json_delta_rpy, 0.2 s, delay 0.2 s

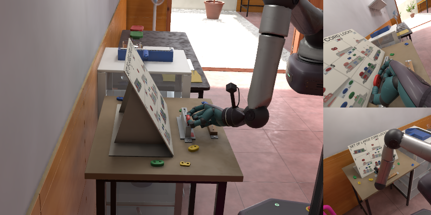R 484 291 837, 89 18 -42, 21 -98 2, 21, tips 17 22 107, 17 71 108, 7 44 66, -10 42 59, -21 41 54. Base. Camera 359 1542 1373, 15 -92 -37, -98 -18 4

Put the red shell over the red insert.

{"arm": {"grip": 0.26, "thumb": {"thumb_x": -0.3, "thumb_y": -1.1, "thumb_z": 0.1}}}
